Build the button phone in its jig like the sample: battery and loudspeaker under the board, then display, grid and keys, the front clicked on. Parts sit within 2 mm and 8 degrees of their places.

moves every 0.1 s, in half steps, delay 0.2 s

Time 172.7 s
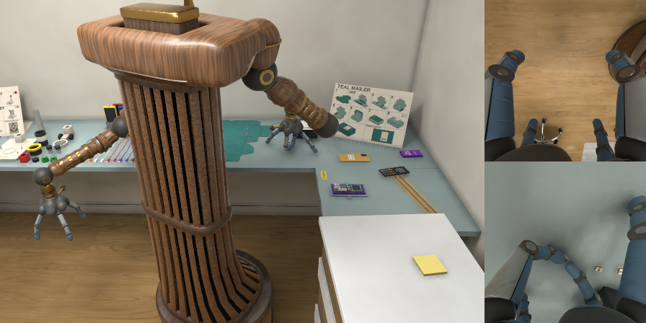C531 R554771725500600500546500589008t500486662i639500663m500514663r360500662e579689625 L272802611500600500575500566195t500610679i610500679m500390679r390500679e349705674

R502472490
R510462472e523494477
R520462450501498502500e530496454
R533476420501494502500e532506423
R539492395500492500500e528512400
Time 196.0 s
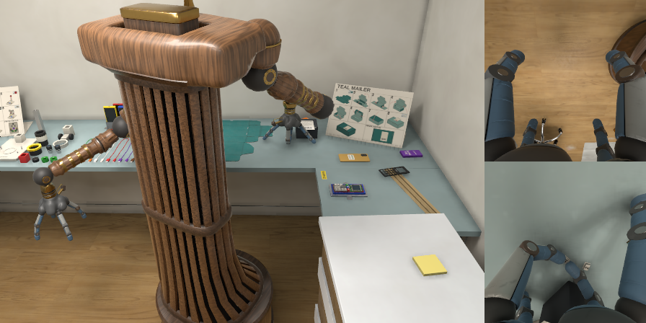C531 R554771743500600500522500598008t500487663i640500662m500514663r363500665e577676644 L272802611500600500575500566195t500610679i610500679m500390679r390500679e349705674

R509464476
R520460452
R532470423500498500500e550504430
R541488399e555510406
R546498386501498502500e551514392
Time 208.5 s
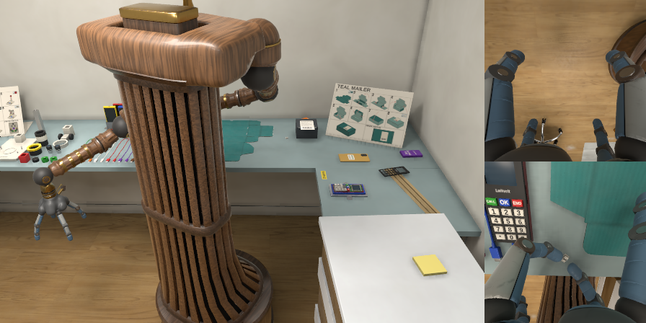C531 R424769698503600503570500429020t500480663i646500657m500520663r354500657e520668678 L272802611500600500575500566195t500610679i610500679m500390679r390500679e350705674

hold
hold
hold
R503498497
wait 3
R499502494500494500500
R499506492500488500500
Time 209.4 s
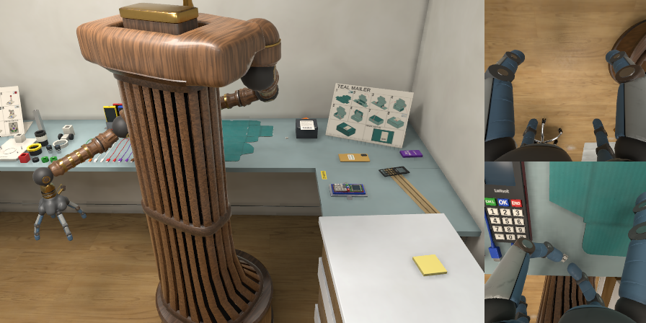C531 R425769698503600503570500429020t500480663i646500657m500520663r354500657e521668678 L272802611500600500575500566195t500610679i610500679m500390679r390500679e350705674

R501508493500490500500
R502508495500494500500
R501506497
R499504498
hold
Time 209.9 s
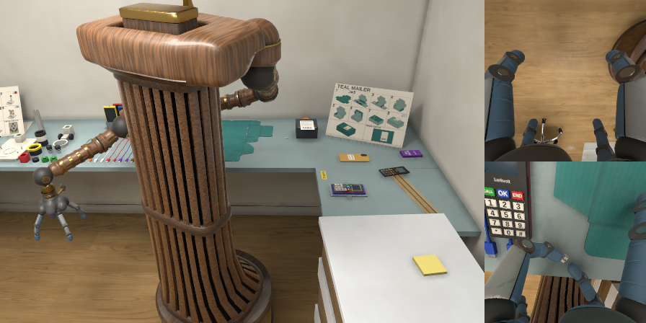C531 R425771697503600503575500434020t500480663i646500657m500520663r354500657e521668678 L272802611500600500575500566195t500610679i610500679m500390679r390500679e350705674

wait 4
Rt500505500m500495500
hold
Rt500505500m500495500
Rt500505500m500495500
Rt500505500m500495500
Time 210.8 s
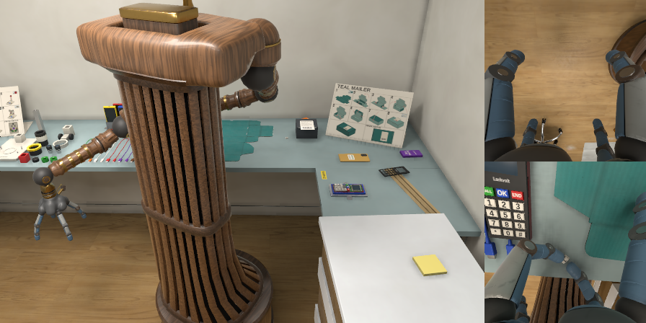C531 R425771697503600503575500434013t500484663i646500657m500516663r354500657e520668678 L272802611500600500575500566195t500610679i610500679m500390679r390500679e350705674

Rt500505500m500495500
Rt500505500m500494500
Rt500501499m500499499
Rt500501498i497500503m500497497r503500503
Ri494500505r506500505
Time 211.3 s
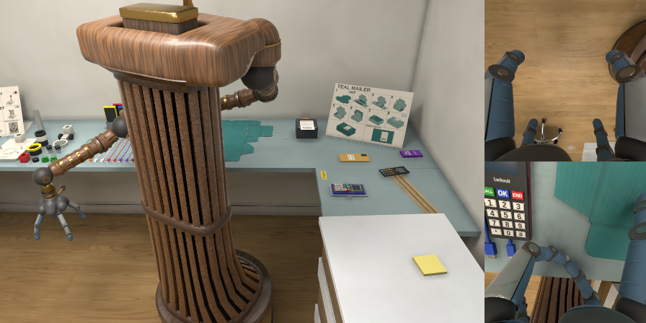C531 R425771698503600503575500434002t500490664i646500657m500512665r354500657e520668678 L272802611500600500575500566195t500610679i610500679m500390679r390500679e350705674

Rr507500506
Ri497500503r504500504
Ri496500503r504500503
hold
Ri498500502
Ri498500501r501500501e491482510
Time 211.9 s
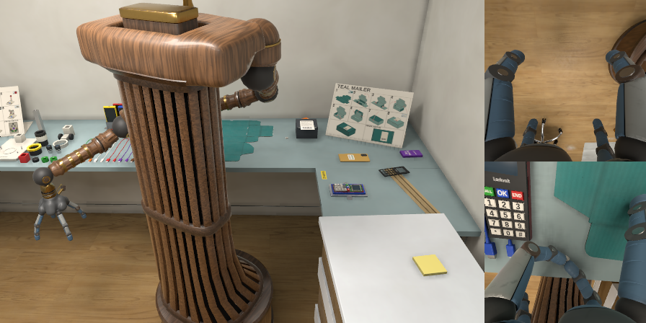C531 R425771697503600503575500434003t500489663i639500663m500511663r361500664e520668678 L272802611500600500575500566195t500610679i610500679m500390679r390500679e350705674

Re486458523
Ri500500499m500498499e480448529
Ri501500500e477446527
Re474446525
Re473444523
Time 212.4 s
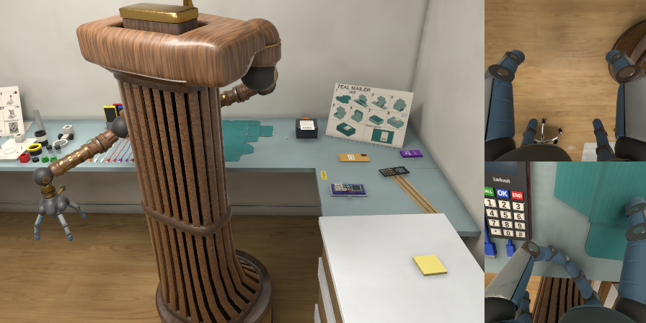C531 R425771697503600503575500434003t500489663i637500665m500511663r363500665e518661682 L272802611500600500575500566195t500610679i610500679m500390679r390500679e350705674

Ri502500498e468446521
Re469446518
Re463448516
Re460450513
Re463456510
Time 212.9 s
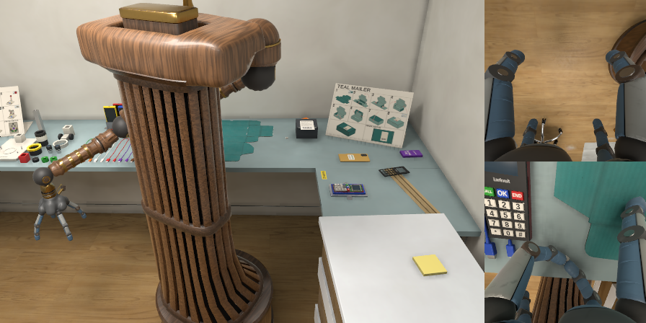C531 R425771697503600503575500434003t500489663i637500665m500511663r363500665e511646688 L272802611500600500575500566195t500610679i610500679m500390679r390500679e350705674

hold
hold
hold
R503488497
R505474496502504499500
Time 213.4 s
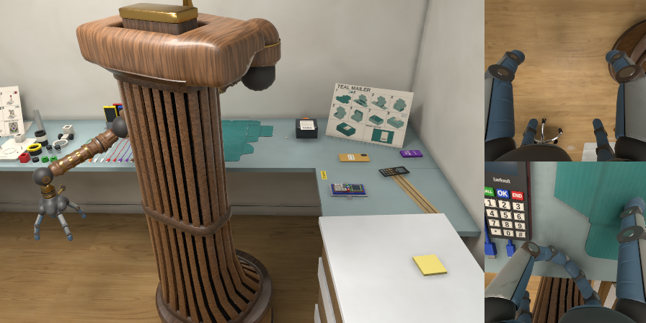C531 R425771697503600503575500434003t500489663i636500666m500511663r363500665e505637690 L272802611500600500575500566195t500610679i610500679m500390679r390500679e350705674

R516458491503520501500e516472506
R532450484500540500500e535466506
R559464476500562500500e560480502
R578482468500580500500e577494497
R594494461498590501500e592506490
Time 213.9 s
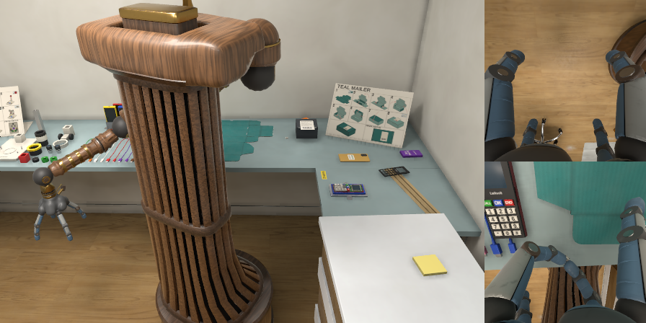C531 R428763696503600503564500423003t500489663i636500666m500511663r363500665e510631691 L272802611500600500575500566195t500610679i610500679m500390679r390500679e350705674

R604498459498592501500e606512482
R610502456499592498500e611520473
R613502453499594498500e617522464
R614500452500598500500e625522452
R617500453498600501500e633528435
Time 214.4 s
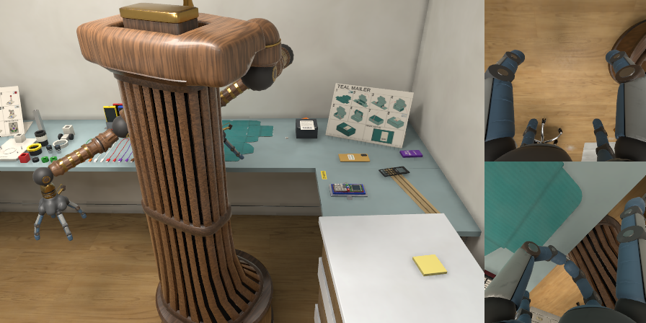C531 R457761685504600500477501403003t500489663i636500666m500511663r363500665e538632687 L272802611500600500575500566195t500610679i610500679m500390679r390500679e349705674

R615500454497598499500e630530423
R613500455499594498500e624528413
R607500455500592500500e617524403
R605500456499590498500
R603500457497588499500e597506397
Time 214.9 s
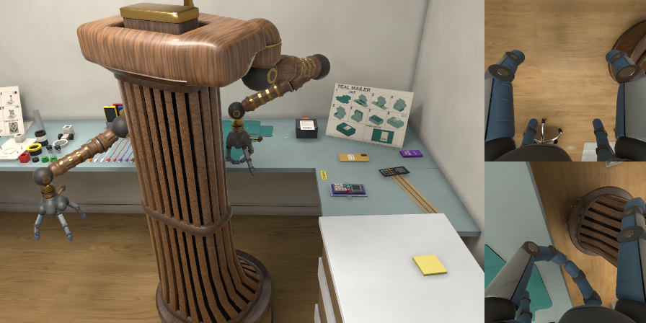C531 R489761672501600497408500461003t500489663i636500666m500511663r363500665e575639667 L272802611500600500575500566195t500610679i610500679m500390679r390500679e349705674

R602502458500586500500e586500393
R601500460500584500500
R600500459498582501500
R600500459499582498500
R600500459499584498500
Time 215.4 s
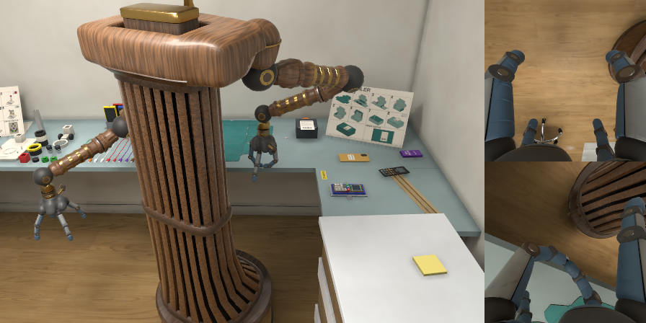C531 R517761661497600497409499542003t500489663i636500666m500511663r363500665e603642635 L272802611500600500575500566195t500610679i610500679m500390679r390500679e349705674

R598500459500584500500e540504352
R600500459500584500500
R602500458499584498500
R602500458500586500500
R605500456500590500500
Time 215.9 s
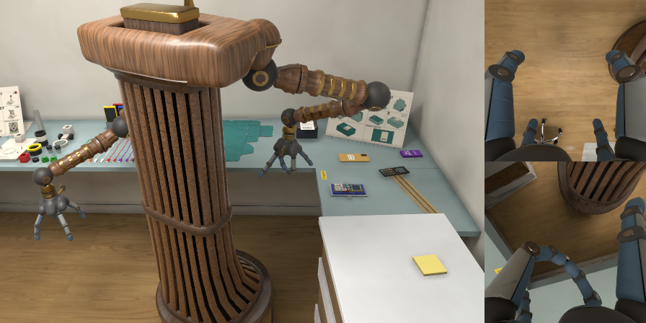C531 R544761650495600499468499595003t500489663i636500666m500511663r363500665e616645593 L272802611500600500575500566195t500610679i610500679m500390679r390500679e349705674

R613500455500596500500e481504356
R619500452499598498500
R619500452499600498500
R617500453500600500500
R614500452500600500500e452522405
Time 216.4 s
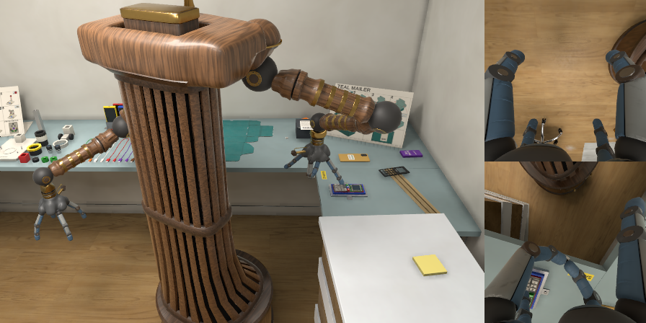C531 R575761638496600503556500583003t500489663i636500666m500511663r363500665e612647552 L272802611500600500575500566195t500610679i610500679m500390679r390500679e349705674

R602500458499596498500e467506434
R583500466499588498500e472510456
R562504477499568498500e473522468
R537512486499542498500e479526483
R518516492499520498500e489518494
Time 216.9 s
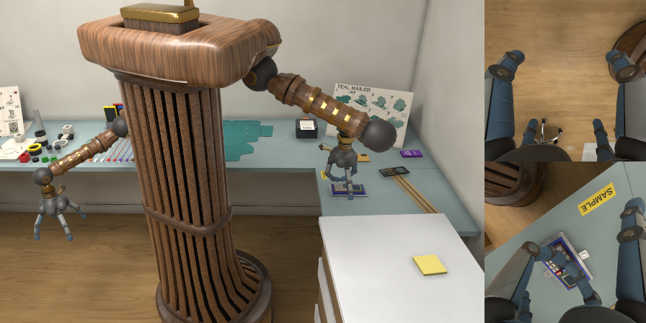C531 R602761627498600505600501508003t500489663i636500666m500511663r363500665e601651529 L272802611500600500575500566195t500610679i610500679m500390679r390500679e349705674

R505518498501508497500e496510500
R500516500e499506503
R498510501e499506503
R498504501e499506503
hold
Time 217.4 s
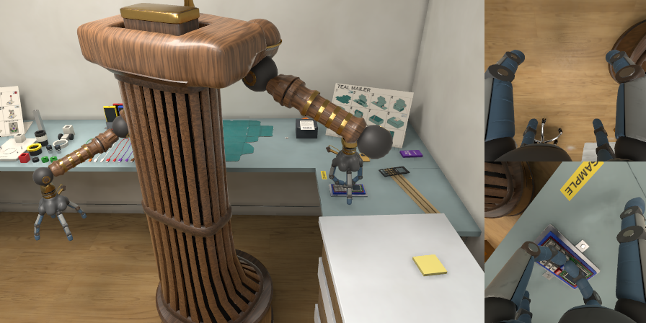C531 R606766626500600505600500493003t500489663i636500666m500511663r363500665e598656526 L272802611500600500575500566195t500610679i610500679m500390679r390500679e349705674

R499502498
hold
hold
hold
hold
hold
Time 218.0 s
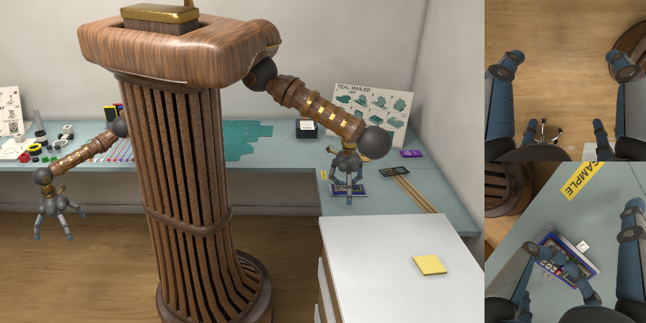C531 R606766626500600505600500493003t500489663i636500666m500511663r363500665e598656526 L272802611500600500575500566195t500610679i610500679m500390679r390500679e349705674

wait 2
R499500503
R500498504
R499500503
R500502500
hold
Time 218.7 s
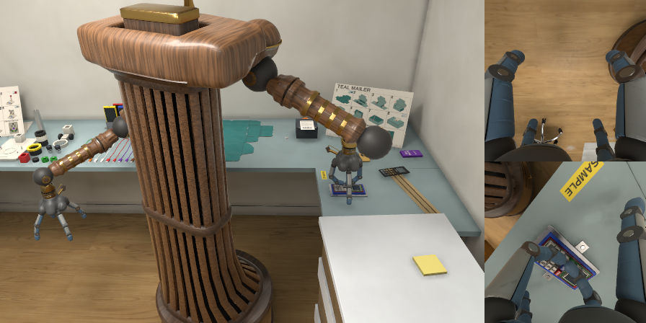C531 R606766626500600505600500493003t500489663i636500666m500511663r363500665e598656527 L272802611500600500575500566195t500610679i610500679m500390679r390500679e349705674

hold
hold
hold
hold
hold
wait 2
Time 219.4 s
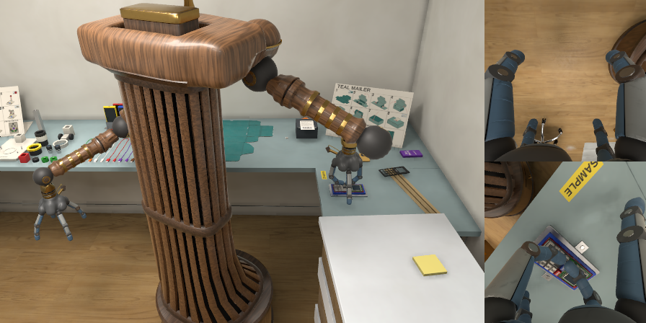C531 R606766626500600505600500493003t500489663i636500666m500511663r363500665e598656527 L272802611500600500575500566195t500610679i610500679m500390679r390500679e349705674

hold
hold
hold
hold
hold
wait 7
